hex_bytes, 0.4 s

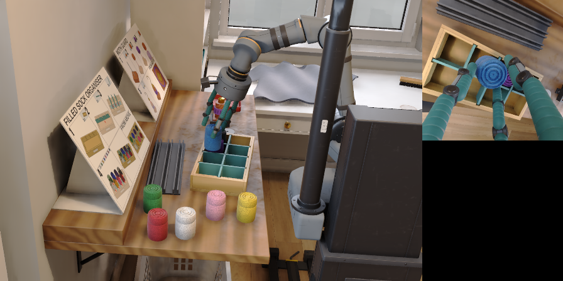R 47 674 1445, -28 95 16, -83 -32 45, 56. Base. Camera 839, 2 45 89, 100 -6 0

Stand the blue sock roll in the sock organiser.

81370EA9D800800800A08800800800
